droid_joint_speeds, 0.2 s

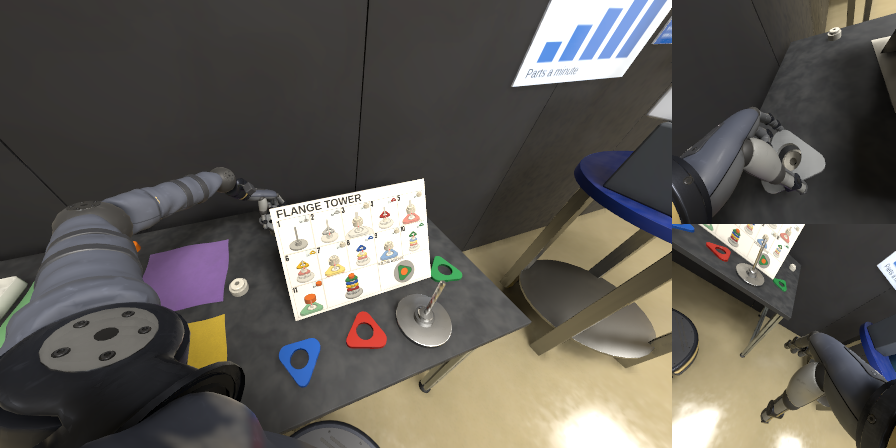R joints 66 125 -74 116 132 -58 -59, 283 -487 201, 0 0 -100, 77 64 0, 96, tips 15 -12 123, 21 106 124, 4 106 125, -13 107 122, -28 104 102. L joints 59 76 -73 66 121 -46 -30, 550 537 62, -1 -26 -97, -99 13 -2, 61, tips 17 8 125, 15 -91 125, 6 -45 63, -10 -43 56, -22 -42 51. Torso joints 688. Base. Head 30 42. Camera 123 42 586, 64 37 -67, 50 -87 0

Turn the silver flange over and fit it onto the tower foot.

[0.00, 0.00, 0.00, 0.00, 0.00, 0.00, 0.00, 0.00, 0.000, 0.000, 0.000, 0.000, 0.000, 0.000, 0.000, 0.000, 0.000, 0.000, 0.000, 0.000, 0.000, 0.000, 0.000, -0.06, 0.00, 0.00, -0.01, 0.02, 0.08, -0.02, 0.53, 0.000, 0.000, 0.000, 0.000, 0.000, 0.000, 0.000, 0.000, 0.000, 0.000, 0.000, 0.000, 0.000, 0.000, 0.000, 0.000, 0.000, 0.000, 0.00, 0.00, 0.00]
